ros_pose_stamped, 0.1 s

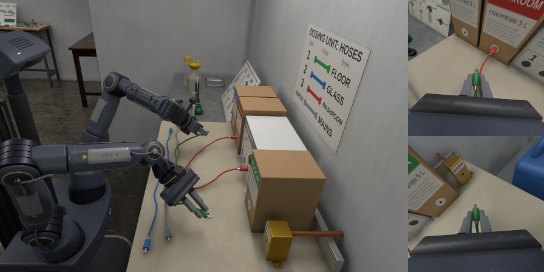R 561 -247 937, 66 -28 -70, -60 -75 -27, 16. L 580 220 938, 63 43 -65, 56 -83 -1, 16. Base. Camera 528 -839 1537, 5 86 -50, 100 -3 4
right_pose: {position: {x: 0.5614, y: -0.2473, z: 0.9368}, orientation: {x: 0.852, y: -0.353, z: 0.388, w: 0.003}}
right_gripper: {position: 0.0161}
left_pose: {position: {x: 0.5795, y: 0.2198, z: 0.9384}, orientation: {x: -0.869, y: -0.264, z: -0.400, w: 0.125}}
left_gripper: {position: 0.0161}
base: {forward: 0.0000, left: 0.0000, turn_left: 0.000}

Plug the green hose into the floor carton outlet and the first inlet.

right_pose: {position: {x: 0.5767, y: -0.2296, z: 0.9360}, orientation: {x: 0.867, y: -0.294, z: 0.398, w: -0.057}}
right_gripper: {position: 0.0000}
left_pose: {position: {x: 0.5956, y: 0.1970, z: 0.9381}, orientation: {x: -0.887, y: -0.196, z: -0.407, w: 0.091}}
left_gripper: {position: 0.0000}
base: {forward: 0.0001, left: 0.0000, turn_left: 0.000}
